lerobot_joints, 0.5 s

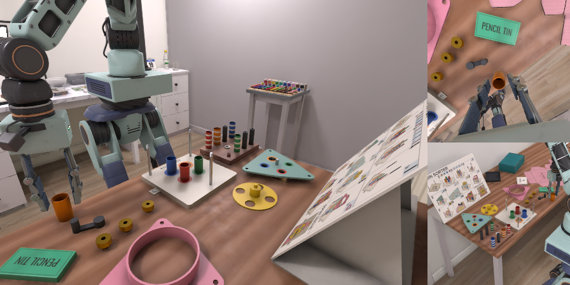R joints 25 54 -33 94 39 44 -52, 381 -395 837, 0 1 -100, -42 -91 0, 49. Torso joints 388. Base. Camera 895 -495 1153, -59 70 -40, 76 65 2
{"j1.pos": 25.2, "j2.pos": 54.0, "j3.pos": -32.8, "j4.pos": 94.4, "j5.pos": 39.1, "j6.pos": 44.2, "j7.pos": -51.7, "grip.pos": 35, "t1.pos": 388.4, "forward.pos": 0.0, "left.pos": 0.0, "turn_left.pos": 0.0}

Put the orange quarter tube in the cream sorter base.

{"j1.pos": 25.2, "j2.pos": 54.0, "j3.pos": -32.8, "j4.pos": 94.4, "j5.pos": 39.1, "j6.pos": 44.2, "j7.pos": -51.7, "grip.pos": 19, "t1.pos": 388.4, "forward.pos": 0.0, "left.pos": 0.0, "turn_left.pos": 0.0}
